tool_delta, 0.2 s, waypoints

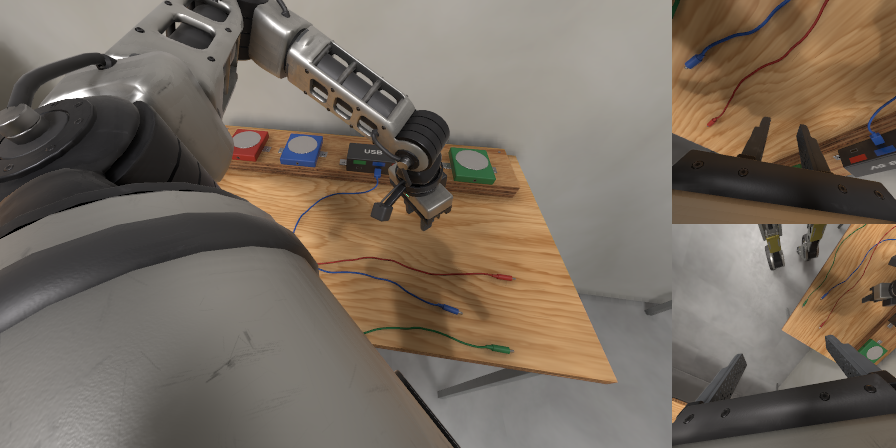R 354 27 19, 0 100 0, -60 0 80, 110. L 166 398 333, 27 95 18, -45 -4 89, 38. Base. Head 53 52. Camera 505, 0 79 62, 100 0 0

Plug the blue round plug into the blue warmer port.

L505466501506502518500
